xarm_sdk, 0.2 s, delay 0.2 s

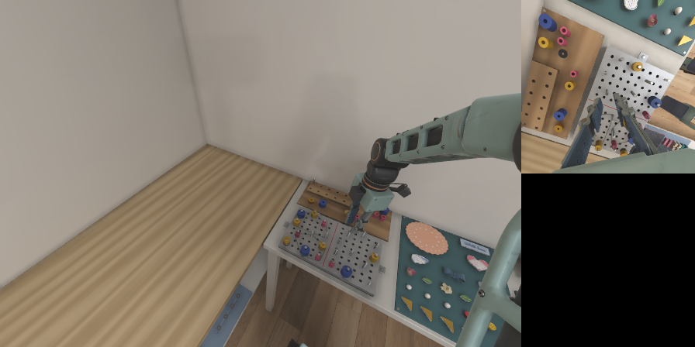R 474 172 89, -1 1 -100, -72 -69 0, 27. Base. Camera -12 185 647, 60 45 -66, 60 -80 0
arm.set_servo_cartesian([473.8, 171.7, 88.7, 179.7, 0.7, -46.1])
arm.set_gripper_position(167)
base.move(0.0, 0.0, 0.0)

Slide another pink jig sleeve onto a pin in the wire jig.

arm.set_servo_cartesian([561.2, 168.2, 65.2, 180.2, 0.4, -50.2])
base.move(0.1, 0.1, 0.0)
